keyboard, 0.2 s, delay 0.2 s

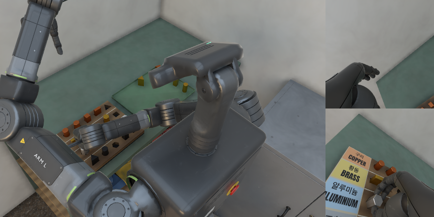R -242 937 596, 1 100 0, -55 0 84, 21, tips 15 30 124, 24 67 125, 5 64 124, -10 43 56, -22 42 51. L -313 538 721, 0 100 0, 69 0 -72, 96, tips 15 12 123, 21 -106 124, 4 -106 125, -13 -107 122, -28 -104 102. Base. Camera 992, 5 75 66, 100 -7 0

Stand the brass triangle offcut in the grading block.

R> d1 r18 w11 z12 middle 1 1 0 ring 0 -2 5 little 0 -1 4
